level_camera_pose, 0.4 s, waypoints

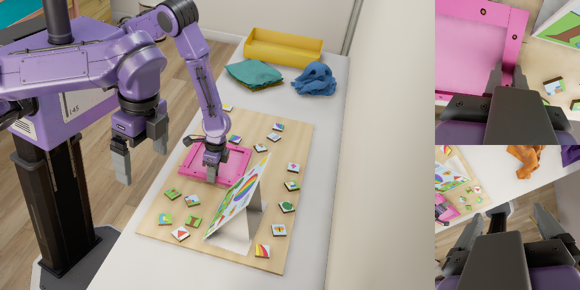R -104 526 606, 0 100 0, -52 0 -85, 94. L 49 947 1038, 0 100 0, -29 0 -96, 22. Base. Camera 1781, 4 62 78, 100 -7 0
R474632402500600500448500415094 L512737510500600500471500404022 B500500500

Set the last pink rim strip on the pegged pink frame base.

R474631402500600500447500415094 L512734510500600500471500404011
